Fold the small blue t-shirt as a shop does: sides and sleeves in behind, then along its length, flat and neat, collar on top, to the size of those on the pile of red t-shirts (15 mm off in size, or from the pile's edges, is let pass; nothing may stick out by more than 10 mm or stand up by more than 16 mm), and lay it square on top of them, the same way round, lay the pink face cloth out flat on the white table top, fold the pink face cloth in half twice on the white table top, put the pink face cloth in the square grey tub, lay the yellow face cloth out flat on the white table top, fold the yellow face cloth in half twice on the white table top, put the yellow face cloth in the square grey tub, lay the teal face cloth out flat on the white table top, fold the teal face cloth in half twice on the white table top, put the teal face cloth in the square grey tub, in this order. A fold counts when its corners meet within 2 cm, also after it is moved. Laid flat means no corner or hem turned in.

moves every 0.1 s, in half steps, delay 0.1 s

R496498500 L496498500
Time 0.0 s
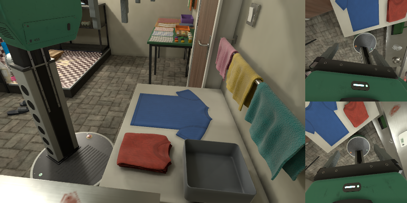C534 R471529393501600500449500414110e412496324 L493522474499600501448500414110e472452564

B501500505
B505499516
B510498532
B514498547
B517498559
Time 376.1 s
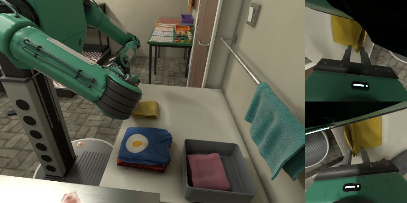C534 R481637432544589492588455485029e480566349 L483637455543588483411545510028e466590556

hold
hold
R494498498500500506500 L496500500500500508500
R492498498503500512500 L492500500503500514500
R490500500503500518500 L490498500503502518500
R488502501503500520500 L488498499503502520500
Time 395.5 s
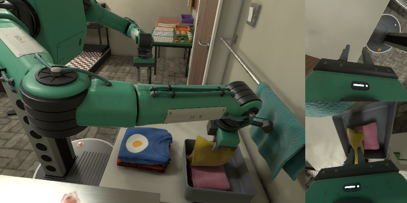C534 R554610348503597525490525404010e462545311 L490620478498598479401495485040e462570577

R497514480
R497512482502500500500
R496506490
hold
R498498502
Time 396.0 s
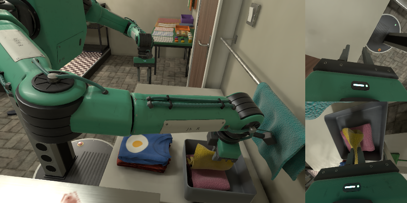C534 R553614343503597526490526404010e461546310 L490620478498598479401495485040e462570577

hold
hold
hold
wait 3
R498498492e506492504
R495500484e504498502
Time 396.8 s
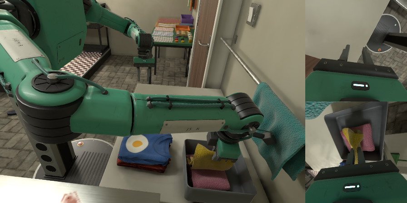C534 R553614343503597526490526404010e461547310 L490620478498598479401495485040e462570577

R495504476e500502500
R493510474
R495512472
R495514474502500500500
R495518478
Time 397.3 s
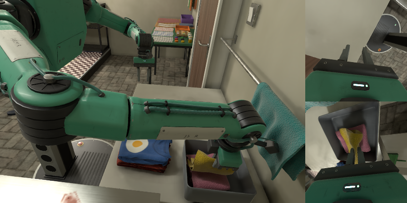C534 R553616338503597526490526404010e460546309 L490620478498598479401495485040e462570577

R495524484502500500500
R498530490504500500500
R498530494
R496530498504500498500
R496530500504500498500
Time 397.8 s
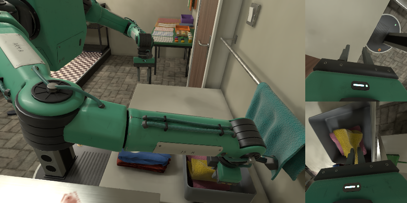C534 R552622334502596529490529405010e460551310 L490620478498598479401495485040e462570577

R498528502504500500500
R498526504504500500500
R498522506504500500500
R498518504504500500500
R498510504
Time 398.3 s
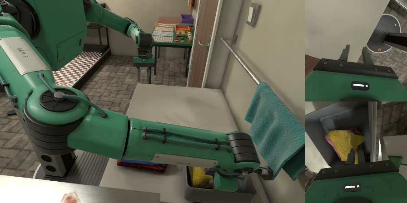C534 R552631334503594533490533406010e460555312 L490620478498598479401495485040e462570577

hold
hold
R498498502498500500510
R498498502496500500518
R498496504494500500500
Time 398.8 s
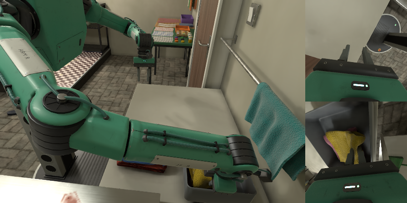C534 R552632334503594533490533406023e460556313 L490620478498598479401495485040e462570577

R498492504492500500509
R498490502490500500500e508486504
R498490500490500500500e508484504
R498484496492500500500
R498478494492500500500
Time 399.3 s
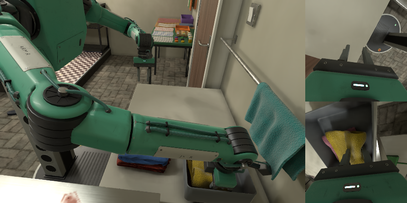C534 R552631335502597526490526404037e461553312 L490620478498598479401494485040e462570577

R496474494492500500500
R498470496492500500500
R498466500490500500500
R498464502490500500500
R496462506492500500500
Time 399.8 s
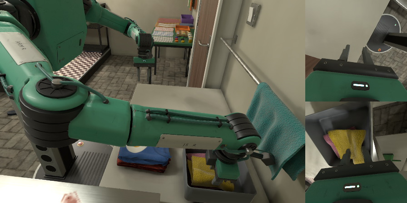C534 R552624334502598518490518402037e461549311 L490620478498598479401495485040e462570577

R496462508492500502504
R496464510492500502500
R497468514494500500500
R497470516494500500500
R497472518494500500500
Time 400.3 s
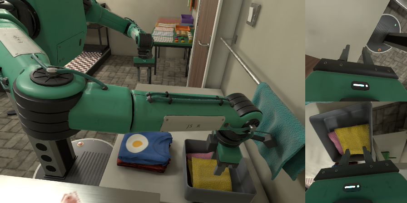C534 R552615336501599511490511401041e461544310 L490620478498598479401494485040e462570577

R497474524494500500500e512484509
R495476528494500500500e512482509
R495476530494500500500
R496480534494500502500
R498482536494500500500
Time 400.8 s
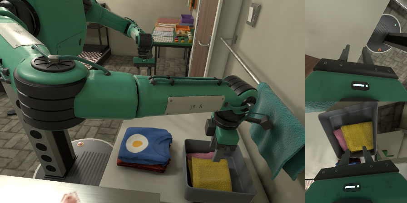C534 R551609342501600506489506401041e463540311 L490620478498598479401495485040e462570577

R498484538496500500500
R496486534496500500500
R496488534496500500505
R496492534496500500500
R497494530
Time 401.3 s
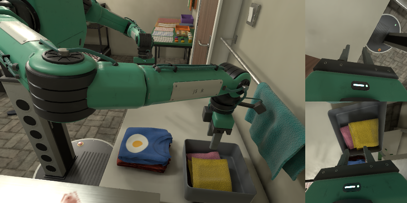C534 R551606352500600501489501401046e466538314 L490620478498598479401495485040e462570577

R497496518498500500500
hold
hold
hold
hold
hold
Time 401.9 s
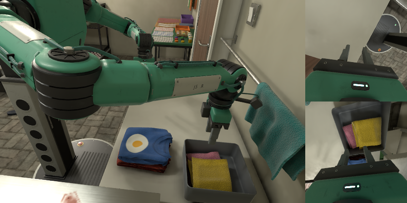C534 R551605355500600500489500401046e467538315 L490620478498598479401495485040e462570577

R500500500498494500500
R504502498498488498500
R506504498496482496500
R506506498496480496493
R506508500494478494500e506498508
R508508498494476494500e506498508
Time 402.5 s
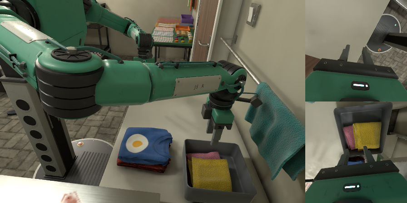C534 R552607355502600497501497400044e468538316 L490620478498598479401495485040e462570577

R510508498494472494500e506500508
R512508495494472494493
R512508495494470494500
R512510495492468494500
R512512495492466492500
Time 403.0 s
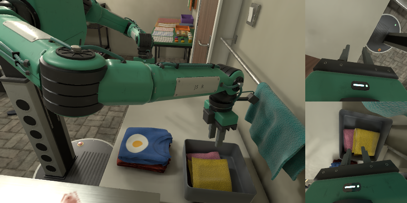C534 R555609354508599493525491404032e468538317 L490620478498598479401494485040e462570577

R512510495492466492493
R514510495492466492500
R514512497492464492500
R514512495492464492500e502504504
R512512495492464492492e504500504
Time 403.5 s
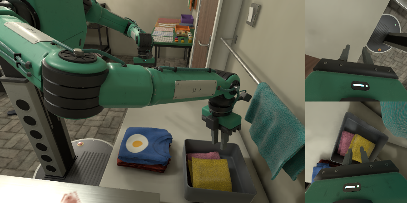C534 R559612353516598489550482415025e469540317 L490620478498598479401495485040e462570577

R514510495492464492500
R514512495492464492500
R514512495492466492500
R512512495492466492493
R512510495492466492500
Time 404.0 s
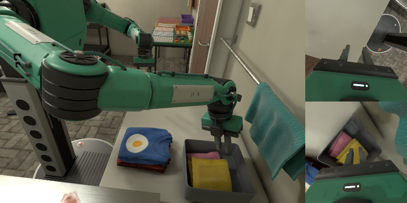C534 R564616352527596489575471440017e468540317 L490620478498598479401495485040e462570577

R512510495492468494500
R512508495494470494500
R512508497494470494500
R510508498494472494500
R508508498494474494500
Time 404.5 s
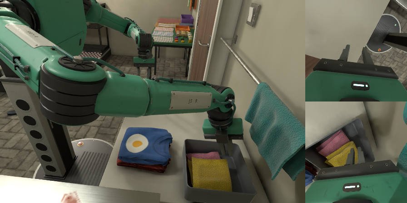C534 R567619351535593491587464467010e467542316 L490620478498598479401495485040e462570577

R508506498494478494500e500500502
R508506498496480494490
R506504498496482496500
R504504498496486498500
R502500500498492498500
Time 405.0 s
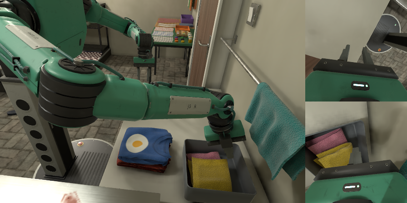C534 R570622350541591495590459487000e467543316 L490620478498598479401495485040e462570577

hold
hold
hold
R504504498
R510512498
R514520499
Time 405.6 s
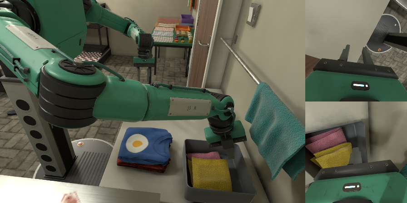C534 R571623350542591495590458490000e467543316 L490620478498598479401495485040e462570577

R514522499
R512526499
R508526500
R504524498
R500520500
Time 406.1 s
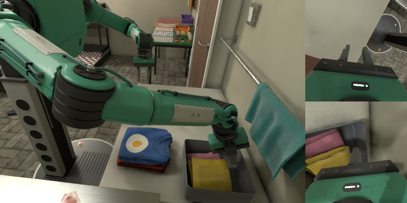C534 R575629350542591495590458490000e470548320 L490620478498598479401495485040e462570577

R494510500
R492500500
R488498501
R486498503
R484498501
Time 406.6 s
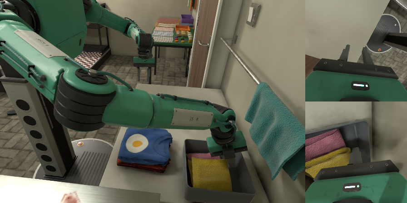C534 R574632350542591495590458490000e469549320 L490620478498598479401495485040e462570577

R484498501
R486498501
R490498500
R492498500
hold
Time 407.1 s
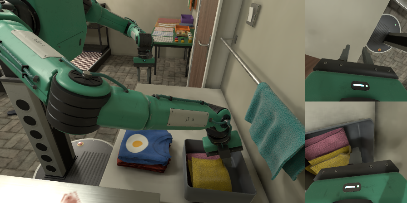C534 R571632350542591495590458490000e467549318 L490620478498598479401495485040e462570577

hold
hold
R510492500e509496512
R518486499e515494517
R516478499e513492513
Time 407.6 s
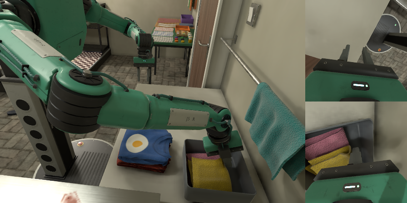C534 R572632350542591495590458490000e468549318 L490620478498598479401495485040e462570577

R504474500
R494464500
R486458501
R482464501502506500500
R480476503504512502510
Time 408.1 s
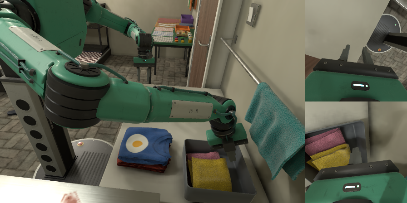C534 R572624350542591495590458490000e468545317 L490620478498598479401495485040e462570577

R478486501504520506507
R478490503506528508500
R478492505508532508500
R476492505508534508507
R474492503508534508500e504492504
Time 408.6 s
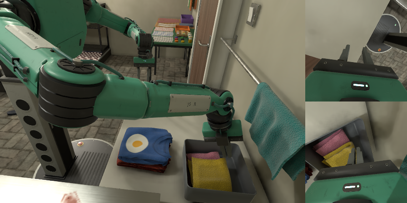C534 R567621351535593492587464467004e467543315 L490620478498598479401494485040e462570577

R474494503508536508500
R474494503508536508500
R472496505508536508507
R472496505508536508500
R472498505508538508500
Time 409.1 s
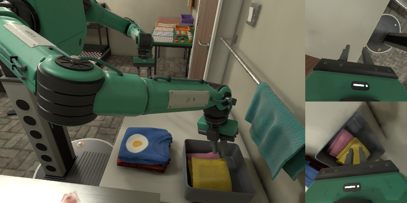C534 R560620352526596489574473438018e467541315 L490620478498598479401495485040e462570577

R474498503506538508500
R474498503504536506506
R476500505502536506500e506498508
R476502505502538506500e508498510
R476502505500536504500
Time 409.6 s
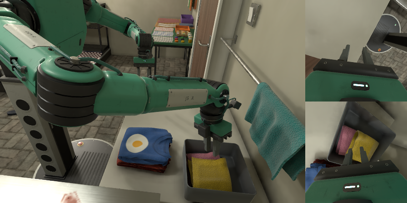C534 R554620353516598487550480415024e466542315 L490620478498598479401495485040e462570577

R476504503500536504505
R478506503500534504500
R478506503500532504500
R478506503500532504500
R480506503500530504500
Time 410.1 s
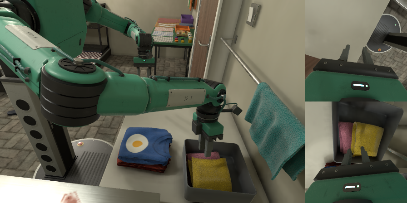C534 R548622354508598483522482404029e467543316 L490620478498598479401495485040e462570577

R482506505500528504500
R484506505500526502500
R484506503500524502500e506502508
R486506501500520502506
R488504501500518502500
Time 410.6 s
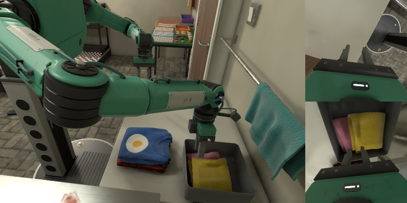C534 R544624355500598482498482402031e468544317 L490620478498598479401495485040e462570577

R490504502500514502500
R492502502500508502500
hold
hold
hold
R496504500
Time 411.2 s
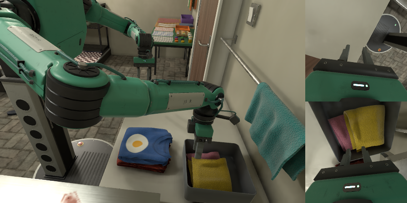C534 R543625355498598482490482402035e468545317 L490620478498598479401495485040e462570577

R496512498
R494520498
R494524498
R494524500
R496524500
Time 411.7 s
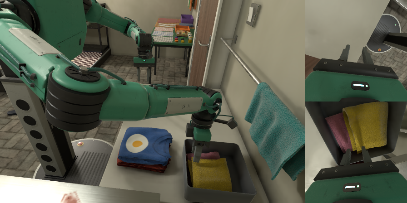C534 R542630355497598483490482402035e467547318 L490620478498598479401495485040e462570577

R498522500
R498516498
R498508500
hold
hold
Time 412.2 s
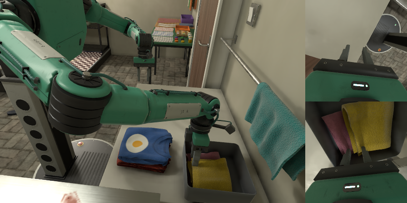C534 R542634355498598482490482402035e468550319 L490620478498598479401495485040e462570577

hold
R498498496498500498495
R498498494498500500490
R498498494500500500500
R498496494504500500494
R496496494510500498500
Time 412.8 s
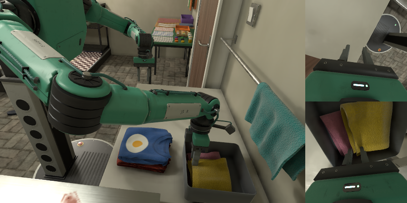C534 R542634354498598482490482402025e467550318 L490620478498598479401495485040e462570577

R496496494514500497500
R498498496510500500500
hold
hold
R498498500
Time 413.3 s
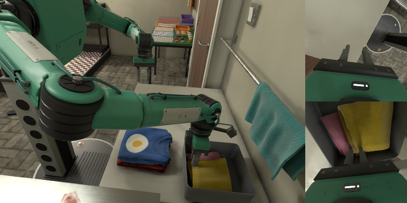C534 R542634353498599489490489401019e465550316 L490620478498598479401495485040e462570577

R498498498502500500495
R498496496506500498500
R498496496512500497494
R498496494514500497500
R498498494512500499495e490500490
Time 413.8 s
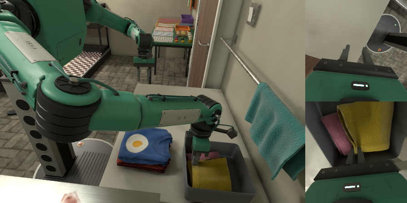C534 R542633353499600492490492401011e463550314 L490620478498598479401495485040e462570577

R498498496508500500495
R498498496
hold
hold
R498500498500502500490
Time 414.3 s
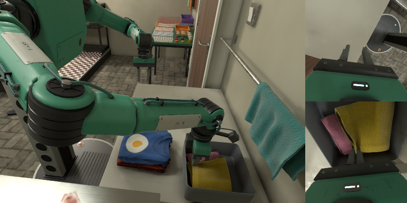C534 R542633351500600500490500400005e462550312 L490620478498598479401494485040e462570577

hold
R498498500500500500500
hold
R498494500496500500500
R498490500490500500500
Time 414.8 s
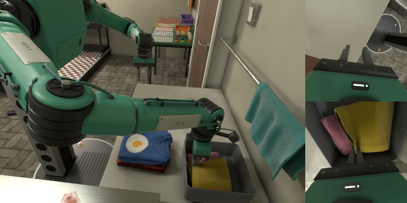C534 R542633351500600500490500401005e462550312 L490620478498598479401495485040e462570577

R498486502484500501500
R498484502480500501500
R496482502478500503500
R494482502478500503500
R492484502480500503500
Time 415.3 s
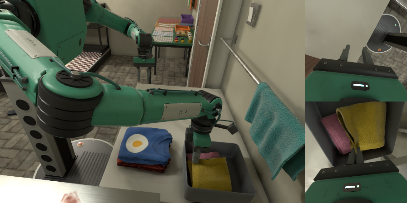C534 R542630351498599484490484402004e465548315 L490620478498598479401495485040e462570577

R490486500480500501500
R488486501482500501500
R488488501486500501500e515486513
Re510490510
hold
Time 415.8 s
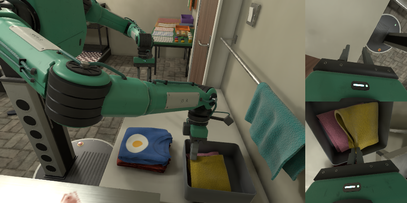C534 R539627352497595470490470405004e468545318 L490620478498598479401495485040e462570577

hold
hold
R496500500502500500500
R494504498506500500500
R494510498512500499500
R496512496514500499500
